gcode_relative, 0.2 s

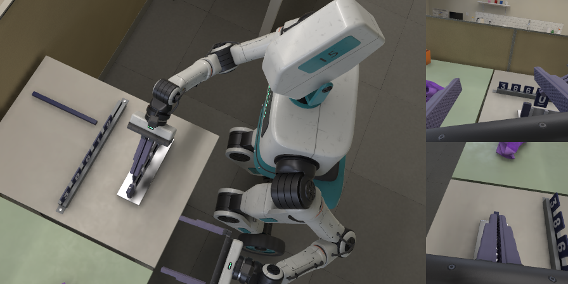R 472 205 135, 18 73 -66, 97 -24 0, 3. L 313 413 250, 99 -16 -7, -13 -95 28, 128. Base. Camera 310 633 1585, -3 -36 -93, -98 -18 10

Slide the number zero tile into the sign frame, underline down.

T1 G91 G1 X-0.7 Y0.1 Z-2.9 A0.0 B0.0 C0.0 S0.2
